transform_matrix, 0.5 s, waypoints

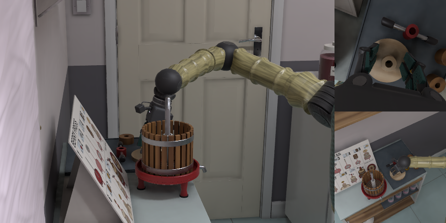R 637 -456 49, 30 -7 -95, -25 -97 0, 66. Camera 1325 1150 685, -41 -87 -28, -90 43 1
matrix: 0.921 -0.246 0.303 0.637 -0.234 -0.969 -0.074 -0.456 0.312 -0.003 -0.950 0.049; gripper: 0.066

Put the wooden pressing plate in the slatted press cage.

matrix: 0.922 -0.246 0.301 0.638 -0.233 -0.969 -0.076 -0.457 0.310 0.000 -0.951 0.050; gripper: 0.027
